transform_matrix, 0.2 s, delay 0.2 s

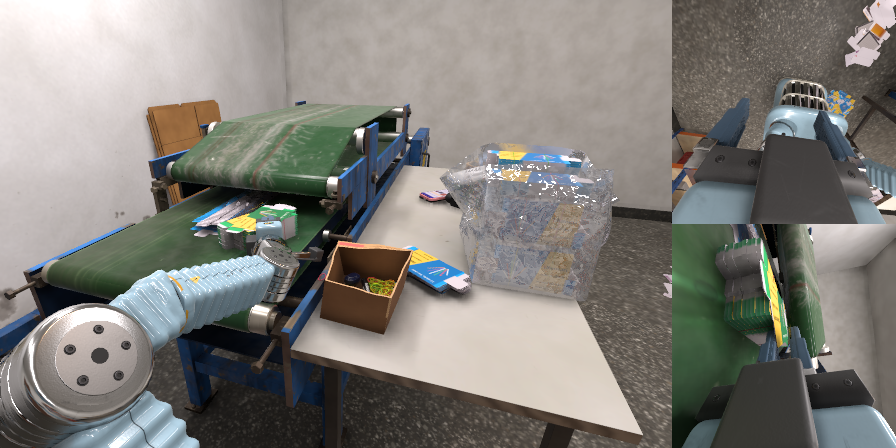R 371 -737 863, 50 -86 -4, 2 -4 100, 20. L 425 202 906, 0 0 -100, 0 -100 0, 94. Camera 1 -89 1184, 28 -87 -39, -95 -31 0
right matrix: 0.866 0.020 0.500 0.371 0.501 -0.037 -0.865 -0.737 0.001 0.999 -0.042 0.863; gripper: 0.020
left matrix: 1.000 0.000 -0.002 0.425 0.000 -1.000 0.001 0.202 -0.002 -0.001 -1.000 0.906; gripper: 0.094

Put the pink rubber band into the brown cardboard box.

right matrix: 0.866 0.020 0.500 0.365 0.501 -0.037 -0.865 -0.699 0.001 0.999 -0.042 0.866
left matrix: 1.000 0.000 -0.001 0.425 0.000 -1.000 0.000 0.202 -0.001 0.000 -1.000 0.906
